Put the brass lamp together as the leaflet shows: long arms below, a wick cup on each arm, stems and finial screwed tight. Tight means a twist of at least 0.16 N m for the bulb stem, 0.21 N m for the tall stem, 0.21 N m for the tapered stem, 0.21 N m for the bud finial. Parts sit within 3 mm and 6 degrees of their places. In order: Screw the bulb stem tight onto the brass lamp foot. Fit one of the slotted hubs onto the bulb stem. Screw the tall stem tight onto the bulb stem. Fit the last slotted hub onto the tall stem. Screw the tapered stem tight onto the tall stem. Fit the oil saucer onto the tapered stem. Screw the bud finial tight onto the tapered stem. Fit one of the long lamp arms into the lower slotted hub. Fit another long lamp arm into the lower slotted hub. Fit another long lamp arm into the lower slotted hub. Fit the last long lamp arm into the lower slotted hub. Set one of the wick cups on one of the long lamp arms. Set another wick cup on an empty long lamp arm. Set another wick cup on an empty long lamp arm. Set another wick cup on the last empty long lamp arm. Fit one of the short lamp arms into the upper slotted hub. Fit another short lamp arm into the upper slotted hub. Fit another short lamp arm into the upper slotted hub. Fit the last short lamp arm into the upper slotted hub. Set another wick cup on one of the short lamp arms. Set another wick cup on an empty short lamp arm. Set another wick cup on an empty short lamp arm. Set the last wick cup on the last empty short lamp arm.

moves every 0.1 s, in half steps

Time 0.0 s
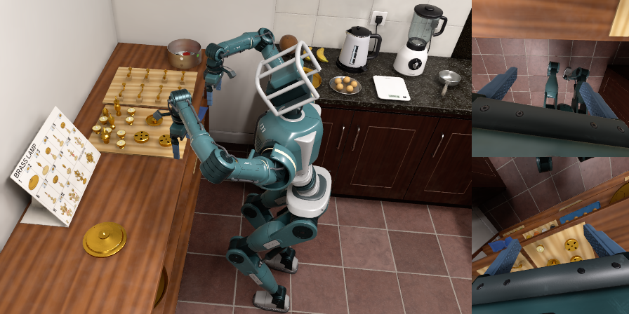C543 R490787644499600500472500404110e542745697 L465779551499600500528500596110e499738485

hold
B500500502
B501499508
B503498517
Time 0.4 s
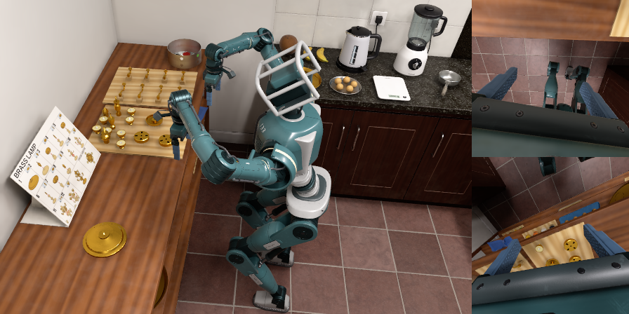C543 R489787643499600500473500404110e541745697 L465779550499600500526500597110e500738484

B505497525
B506496533
B507495541
B508494548
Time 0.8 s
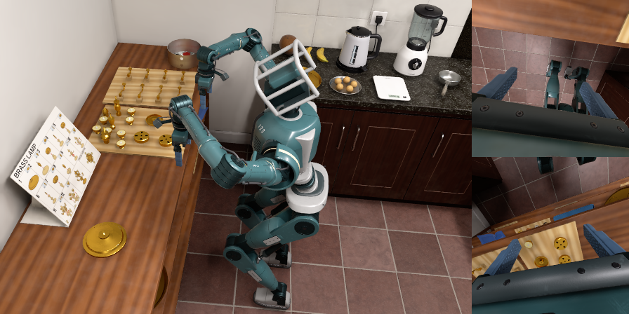C543 R480787636499600500484500401110e528745695 L467779541499600500515500599110e507738480

B509493554
B510493560
B511493567
B512492572
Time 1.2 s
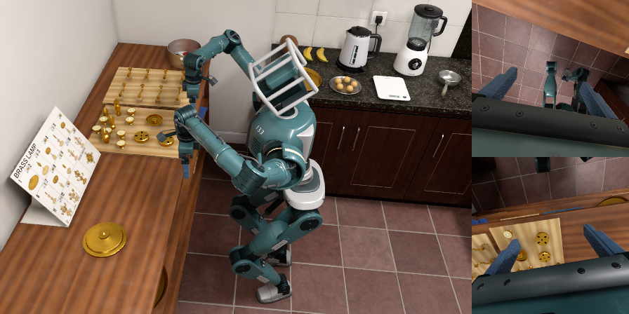C543 R468787622499600500503500400110e504745689 L472779526499600500497500600110e523738474

B513491575
B513491578
B514491580
B514491583
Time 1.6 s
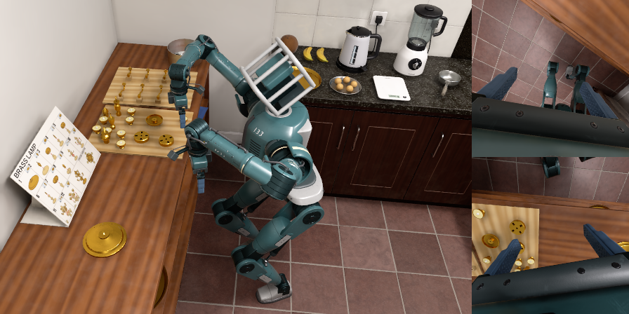C543 R456787601499600500526500403110e476745676 L483779509499600500473500596110e544738470

B514491584
B514491583
B514490583
B514490581
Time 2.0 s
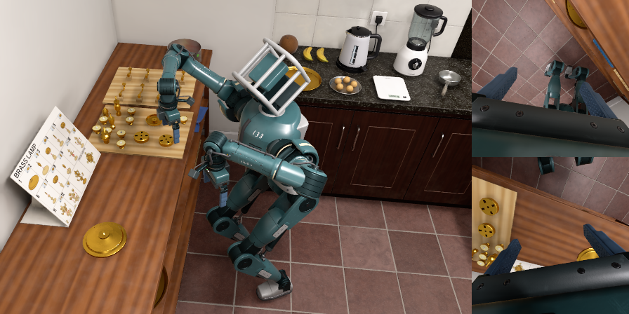C543 R449787577499600500549500413110e450745654 L499779494499600500450500587110e567738472

B514491579
B513492574
B512492570
B511493565
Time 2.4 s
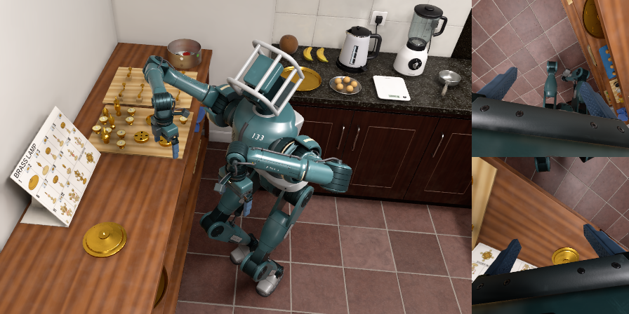C543 R449787554499600500567500426110e432745629 L515779485499600500432500574110e587738478

B510493560
B509494554
B508494548
B507495540
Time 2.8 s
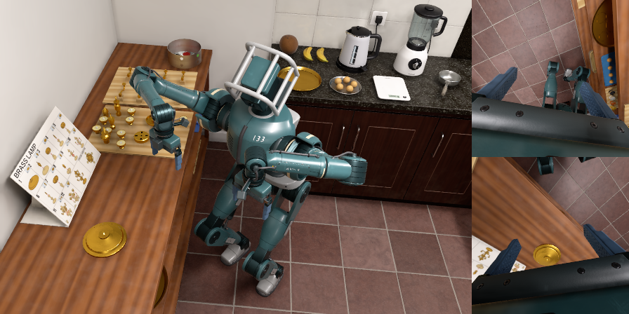C543 R451787539499600500578500437110e423745609 L527779480499600500422500562110e600738486

B505496532
B504497525
B502498517
B501499508
